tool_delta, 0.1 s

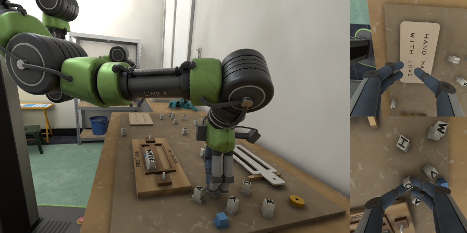R 99 239 333, 1 100 -5, 12 -5 -99, 9, tips 0 -14 145, 12 14 147, -12 11 146. L -184 180 845, -1 100 0, 97 1 23, 22, tips 0 20 146, 12 -19 147, -12 -19 146. Base. Camera 1080, 2 27 96, 100 -7 0

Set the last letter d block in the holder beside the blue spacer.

R500500500500500500491t500502499i500495499m500498500 L500500500500500500499t500500501i500500500m500500500 B500500500
